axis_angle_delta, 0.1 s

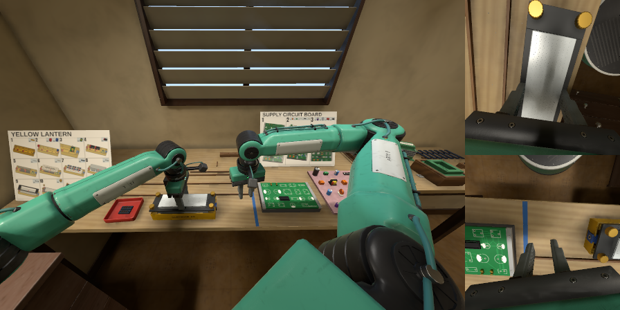R 407 -331 106, 0 0 -100, 40 92 0, 27. L 553 -146 72, 0 0 -100, -81 59 -1, 57. Base. Camera 125 -56 547, 66 -50 -56, -61 -80 0

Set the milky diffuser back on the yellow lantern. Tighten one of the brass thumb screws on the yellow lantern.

right position: 0.0 0.0 0.0
left position: 0.0 0.0 -0.3; gripper: 5.2
